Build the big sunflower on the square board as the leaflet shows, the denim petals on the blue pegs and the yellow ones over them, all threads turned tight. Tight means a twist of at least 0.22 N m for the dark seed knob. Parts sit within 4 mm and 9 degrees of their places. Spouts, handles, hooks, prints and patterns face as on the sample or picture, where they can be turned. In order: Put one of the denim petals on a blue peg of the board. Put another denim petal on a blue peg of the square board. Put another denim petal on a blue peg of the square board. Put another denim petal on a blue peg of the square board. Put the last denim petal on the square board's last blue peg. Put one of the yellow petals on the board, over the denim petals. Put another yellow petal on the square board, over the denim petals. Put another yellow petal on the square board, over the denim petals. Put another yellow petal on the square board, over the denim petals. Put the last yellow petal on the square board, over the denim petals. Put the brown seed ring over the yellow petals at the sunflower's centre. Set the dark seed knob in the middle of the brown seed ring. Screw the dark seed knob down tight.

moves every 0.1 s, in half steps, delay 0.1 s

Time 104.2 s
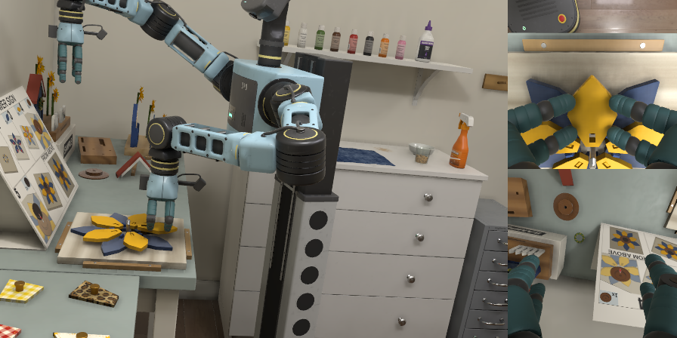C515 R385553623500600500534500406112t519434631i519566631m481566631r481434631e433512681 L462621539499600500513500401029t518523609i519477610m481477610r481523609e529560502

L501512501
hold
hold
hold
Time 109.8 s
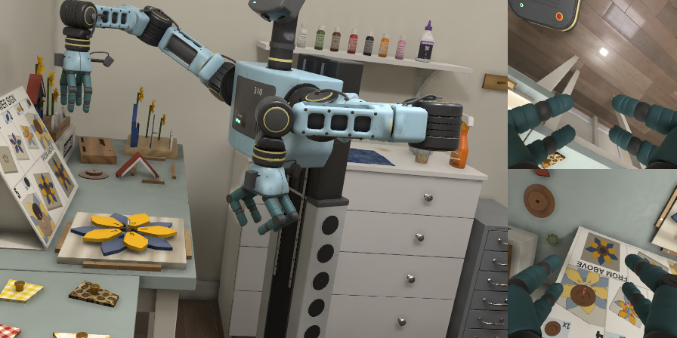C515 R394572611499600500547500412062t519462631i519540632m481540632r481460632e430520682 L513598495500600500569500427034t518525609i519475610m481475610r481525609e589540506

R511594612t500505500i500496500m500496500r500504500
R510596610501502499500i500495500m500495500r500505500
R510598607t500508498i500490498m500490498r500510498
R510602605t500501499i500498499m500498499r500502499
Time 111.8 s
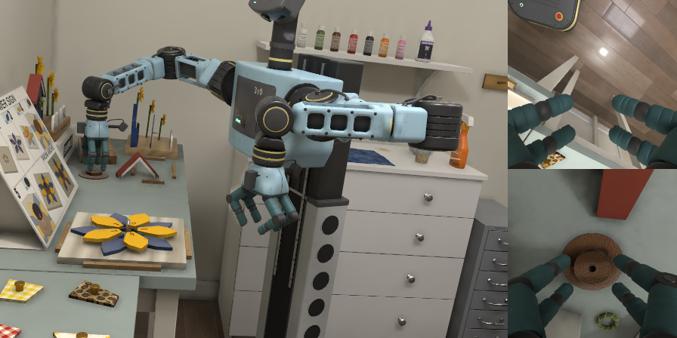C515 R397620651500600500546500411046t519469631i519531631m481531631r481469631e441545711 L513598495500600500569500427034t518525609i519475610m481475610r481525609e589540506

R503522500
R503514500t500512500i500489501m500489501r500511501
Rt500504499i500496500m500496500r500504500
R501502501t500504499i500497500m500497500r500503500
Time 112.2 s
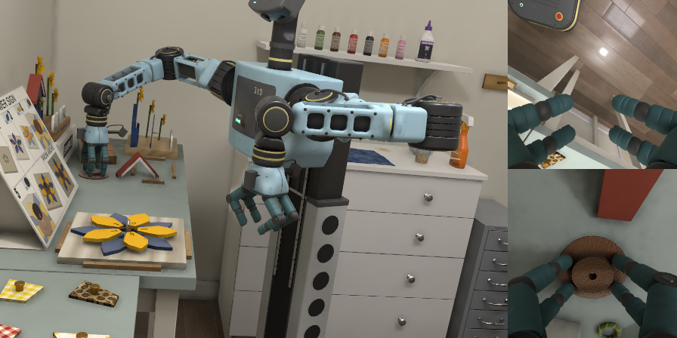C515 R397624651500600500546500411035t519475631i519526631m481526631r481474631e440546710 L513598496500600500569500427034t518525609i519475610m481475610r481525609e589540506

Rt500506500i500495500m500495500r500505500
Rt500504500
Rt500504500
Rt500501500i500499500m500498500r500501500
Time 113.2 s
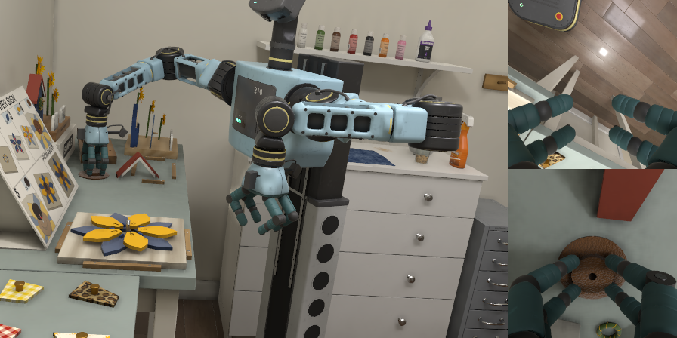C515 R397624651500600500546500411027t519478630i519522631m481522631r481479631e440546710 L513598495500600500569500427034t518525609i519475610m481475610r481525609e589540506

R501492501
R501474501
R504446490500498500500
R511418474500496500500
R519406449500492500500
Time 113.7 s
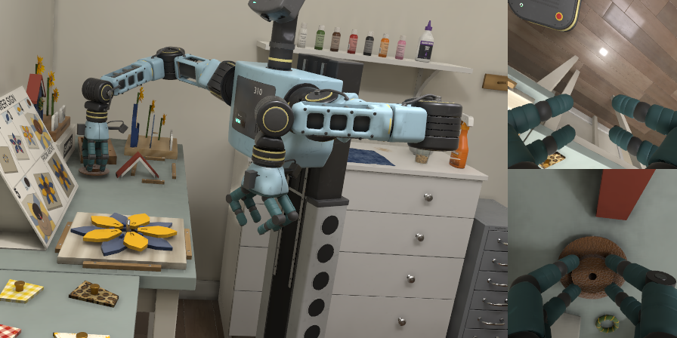C515 R397619650500600500546500411027t519478630i519522631m481522631r481479631e441546711 L513598496500600500569500427034t518525609i519475610m481475610r481525609e589540506

R527410420500488500500
R529432419501488499500
R522460443
R512482473
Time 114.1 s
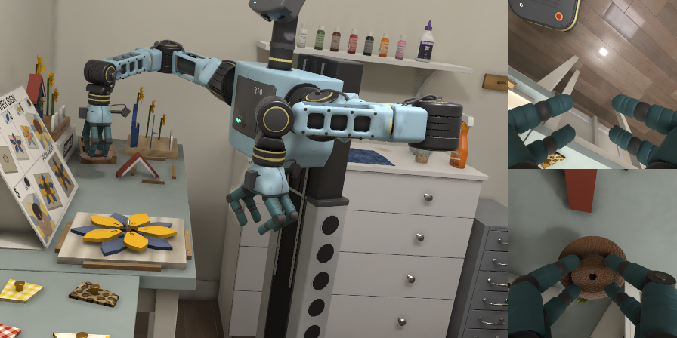C515 R401605638500600501552501414027t519478630i519522631m481522631r481479631e436539705 L513598495500600500569500427034t518525609i519475610m481475610r481525609e589540506

hold
hold
hold
hold
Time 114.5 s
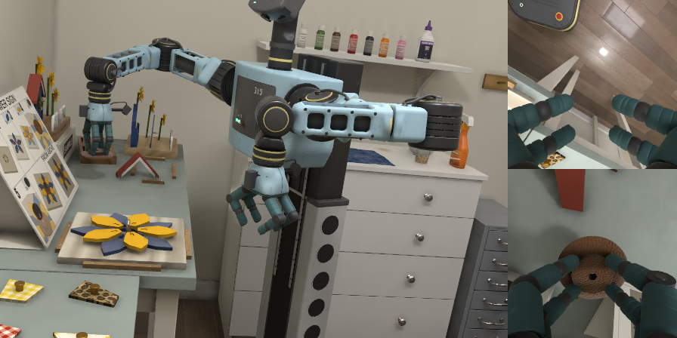C515 R402604637500600500552500415027t519478630i519522631m481522631r481479631e436539705 L513598496500600500569500427034t518525609i519475610m481475610r481525609e589540506

R500498494500498500500
R500494480500494500500
R502488455500490500500e474502466
R510486424500486500500e460512447
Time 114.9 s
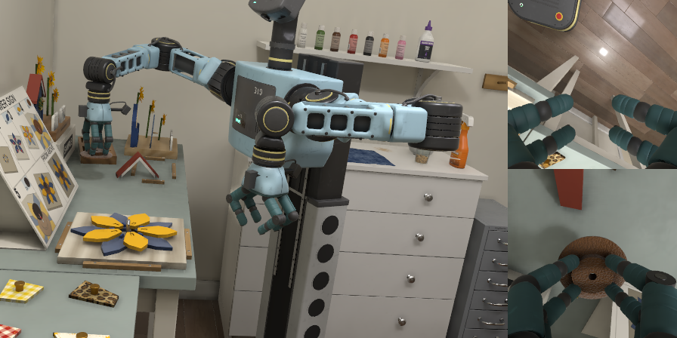C515 R402603634500600500554500416027t519478630i519522631m481522631r481479631e434538703 L513598496500600500569500427034t518525609i519475610m481475610r481525609e589540506

R523486394500482500500e448526427
R538490372499480501500e444540412
R552492369497482500500e446552400
R557496382497486500500e456556407
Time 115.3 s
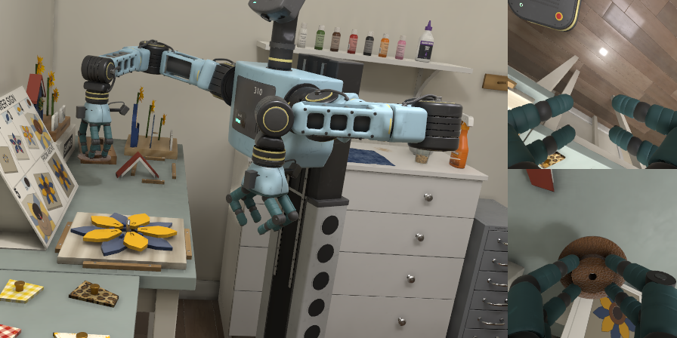C515 R405602618500600501561501421027t519478630i519522631m481522631r481479631e428541693 L513598495500600500569500427034t518525609i519475610m481475610r481525609e589540506

R550496412497490500500e471546427
R533498449e484530454
hold
hold
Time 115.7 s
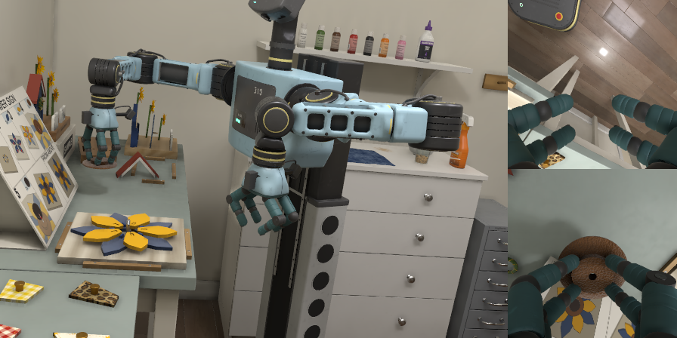C515 R412601604500600501566501425027t519478630i519522631m481522631r481479631e422549680 L513598495500600500569500427034t518525609i519475610m481475610r481525609e589540506

hold
hold
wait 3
R501498504
hold
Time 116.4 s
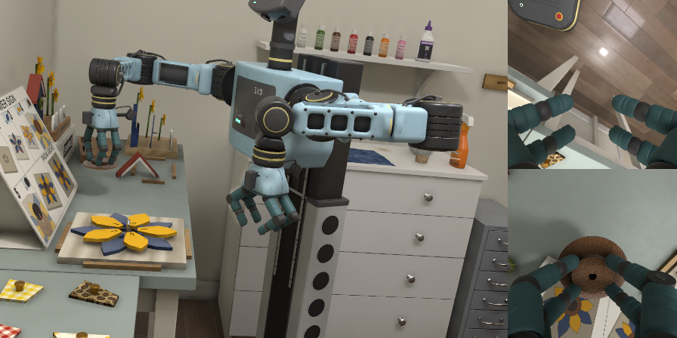C515 R413601604500600500566500425027t519478630i519522631m481522631r481479631e422549680 L513598495500600500569500427034t518525609i519475610m481475610r481525609e589540506

hold
hold
R508500491500488500500
R518500479500472500500
R533500457500448500500
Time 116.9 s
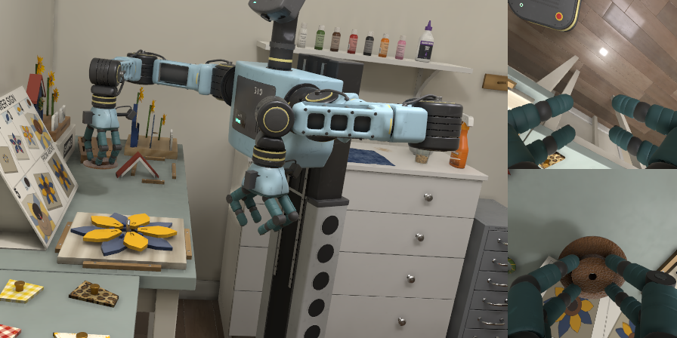C515 R413601603500600500568500427027t519478630i519522631m481522631r481479631e422549679 L513598495500600500569500427034t518525609i519475610m481475610r481525609e589540506

R547500437500426500500
R557498422500410500500
R565498413500398500500
R567498409500394500500
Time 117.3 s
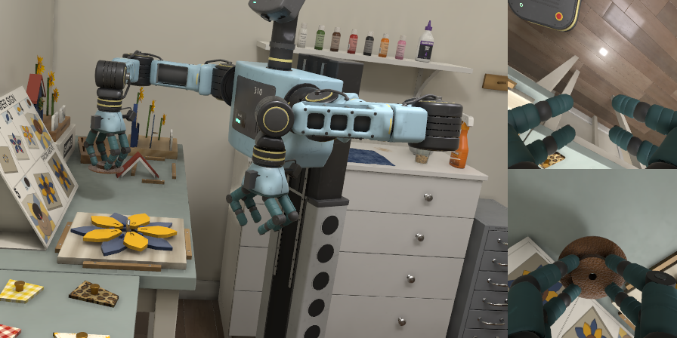C515 R421601593500600500592500460027t519478630i519522631m481522631r481479631e420550667 L513598495500600500569500427034t518525609i519475610m481475610r481525609e589540506

R570500409499392499500
R568500410499392499500
R568500410499392499500
R568500410497392500500
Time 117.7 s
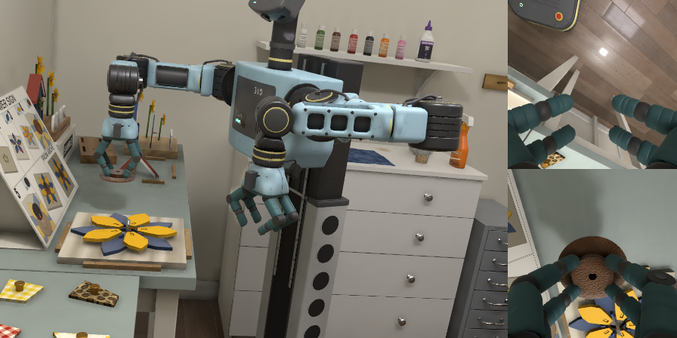C515 R430601579500600501599500512027t519478630i519522631m481522631r481479631e420550655 L513598495500600500569500427034t518525609i519475610m481475610r481525609e589540506

R567500409497392500500
R567500409497392500500
R567502409497392500500
R570504409497392500500
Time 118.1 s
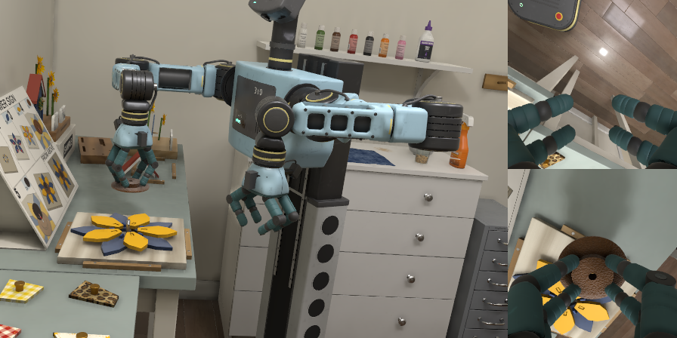C515 R442602562500600501569499572027t519478630i519522631m481522631r481479631e425550634 L513598495500600500569500427034t518525609i519475610m481475610r481525609e589540506

R568506410497392500500
R565508413497396500500
R560512419497402500500
R547516434497422500500
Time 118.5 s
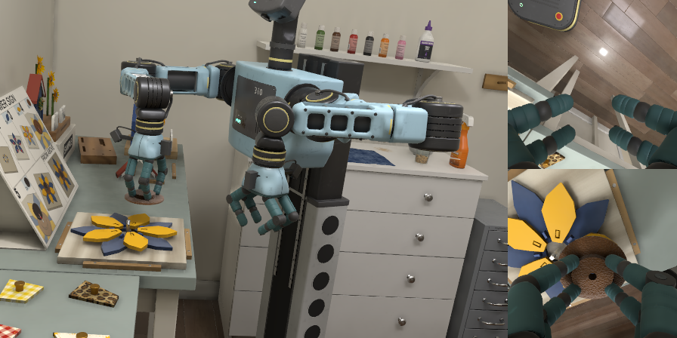C515 R453603547500600501516499599027t519478630i519522631m481522631r481479631e434550619 L513598495500600500569500427034t518525609i519475610m481475610r481525609e589540506

R535520453499442501500
R519514474499468501500
hold
R503502500497496500500
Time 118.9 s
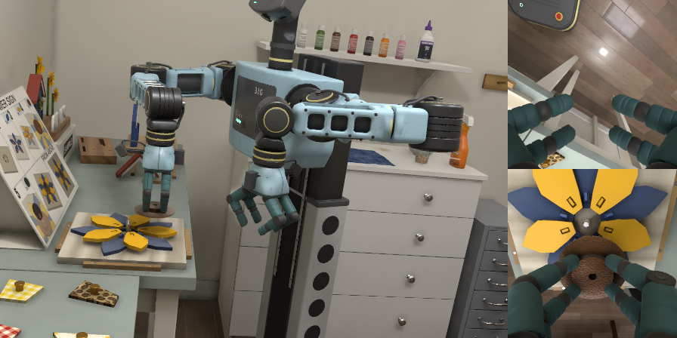C515 R459606539500600501485499599027t519478630i519522631m481522631r481479631e439551613 L513598495500600500569500427034t518525609i519475610m481475610r481525609e589540506

hold
R500500503
hold
R492498500
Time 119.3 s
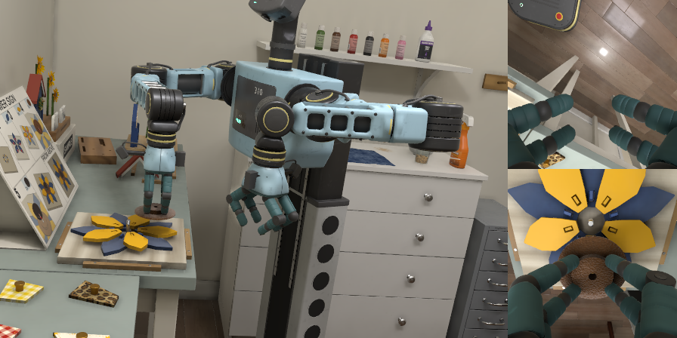C515 R459606539500600500483500599027t519478630i519522631m481522631r481479631e439551613 L513598495500600500569500427034t518525609i519475610m481475610r481525609e589540506

R477500497
R459500493
R443504492
R439506491
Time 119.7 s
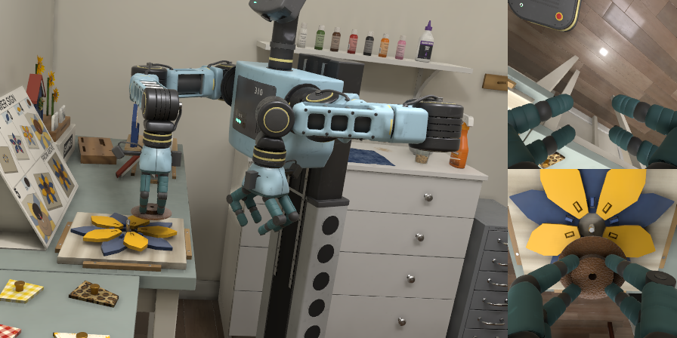C515 R456606538500600500483500599027t519478630i519522631m481522631r481479631e439551613 L513598495500600500569500427034t518525609i519475610m481475610r481525609e589540506

R443512492
R459514496
R476514499
R490512502
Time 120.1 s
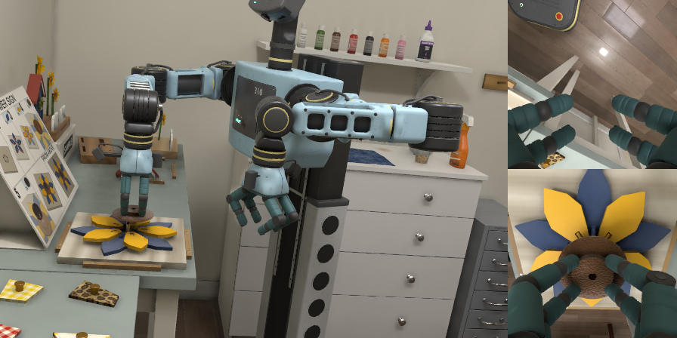C515 R446608536500600500483500599027t519478630i519522631m481522631r481479631e439552613 L513598495500600500569500427034t518525609i519475610m481475610r481525609e589540506

R497510503
hold
hold
hold
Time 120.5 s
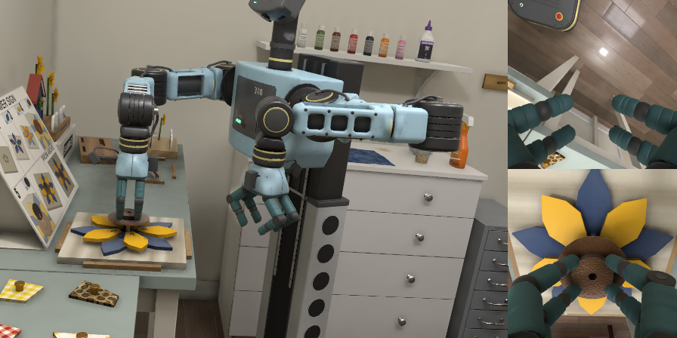C515 R445610536500600500483500599027t519478630i519522631m481522631r481479631e439553613 L513598495500600500569500427034t518525609i519475610m481475610r481525609e589540506

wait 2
R500500503499498499500
R500504503
R500508503
R501510504500500500500
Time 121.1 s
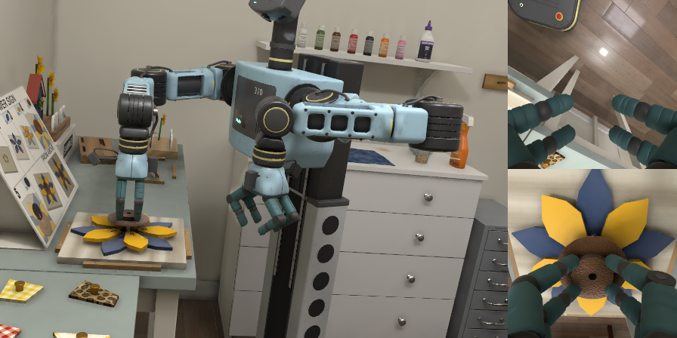C515 R445611536500600499483501598027t519478630i519522631m481522631r481479631e439553613 L513598495500600500569500427034t518525609i519475610m481475610r481525609e589540506

R501512504
R503512503
R501514501
R500510503
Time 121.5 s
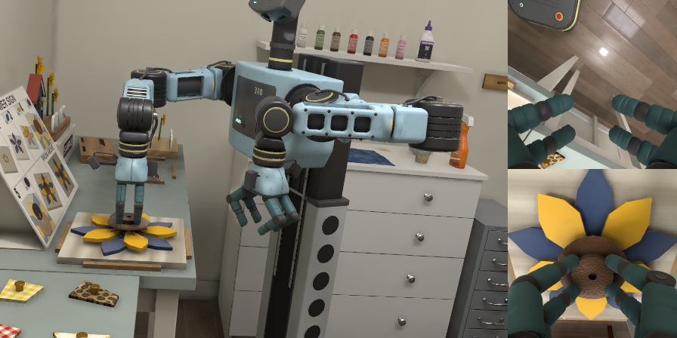C515 R445613536500600500483500598027t519478630i519522631m481522631r481479631e439554613 L513598495500600500569500427034t518525609i519475610m481475610r481525609e589540506

R500506503
hold
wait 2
R501500504
R501506504
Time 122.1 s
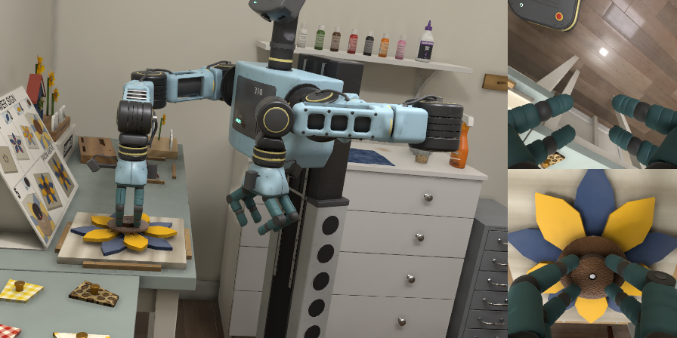C515 R445614536500600500483500598027t519478630i519522631m481522631r481479631e439555613 L513598495500600500569500427034t518525609i519475610m481475610r481525609e589540506

R500510503
R501510501
R501508501
hold
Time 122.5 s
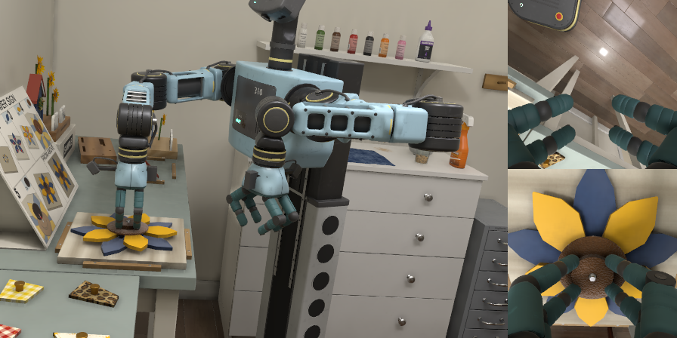C515 R445615536500600500483500598027t519478630i519522631m481522631r481479631e439555613 L513598495500600500569500427034t518525609i519475610m481475610r481525609e589540506

R501502504
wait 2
R500502503500500500500t500506498i500491497m500491497r500509497
Rt500502499i500497499m500497499r500503499
Rt500499500i500501500m500501500r500499500
Rt500497500i500503500m500503500r500497500
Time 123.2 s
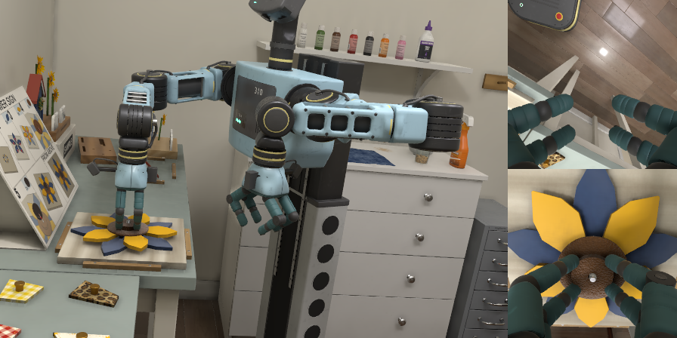C515 R445616536500600500483500598028t519478630i519522630m481523631r481478631e440556613 L513598495500600500569500427034t518525609i519475610m481475610r481525609e589540506

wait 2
R501498504t500494500i500507500m500507500r500493500
R501482504t500489501i500512501m500511501r500488501
R499460510500502500500t500489501i500513501m500512501r500487501
R492430534500514500500t500495500i500507500m500506500r500494500
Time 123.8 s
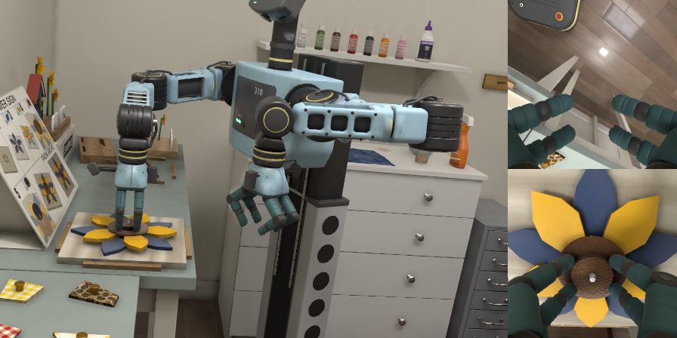C515 R445615536500600500483500598041t519471631i519528631m481529631r481472631e440555613 L513598495500600500569500427034t518525609i519475610m481475610r481525609e589540506

R482412567500528500500i500502500m500501500
R469416606500546500500i500499500r500501500
R458430638500560500500
R452450658501570499500
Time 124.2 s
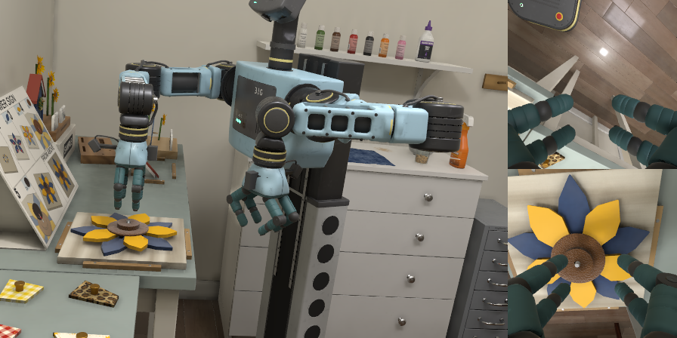C515 R443603544500600499495501600052t519466631i519535631m481534631r481466631e432550621 L513598495500600500569500427034t518525609i519475610m481475610r481525609e589540506

R451466667501574499500
R451478670503576497500
R451484670504576499500
R453488672504576499500
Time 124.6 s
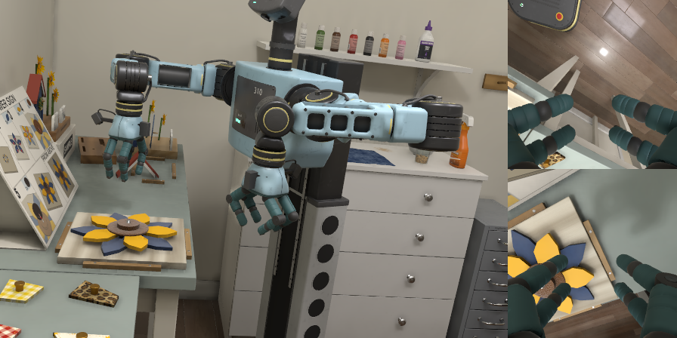C515 R435597570500600498534502594052t519466631i519534631m481534631r481466631e421548646 L513598495500600500569500427034t518525609i519475610m481475610r481525609e589540506

R451490673503576500500
R450492672503576500500
R450492672501576499500
R451492670503576497500
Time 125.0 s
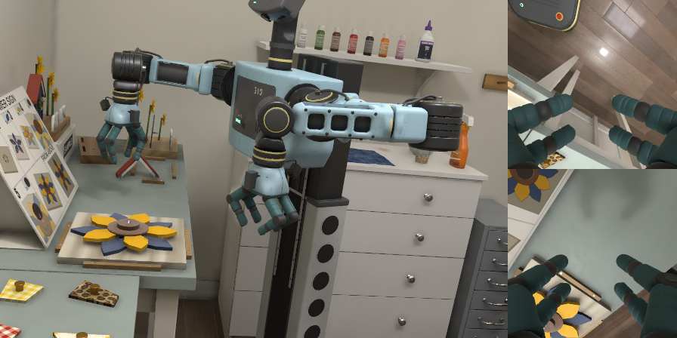C515 R425595600499600498574502568052t519466631i519534631m481534631r481466631e422548681 L513598495500600500569500427034t518525609i519475610m481475610r481525609e589540506

R453492672503576497500
R451490670504576499500
R450490672503576500500
R450492672503576500500
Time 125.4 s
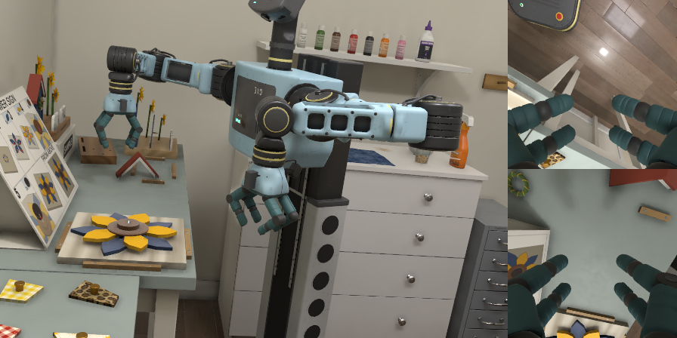C515 R417593627500600499595501531052t519466631i519534631m481534631r481466631e435549705 L513598495500600500569500427034t518525609i519475610m481475610r481525609e589540506

R453492672503576500500
R453492672503576500500
R451492670503576500500
R450490672503576500500
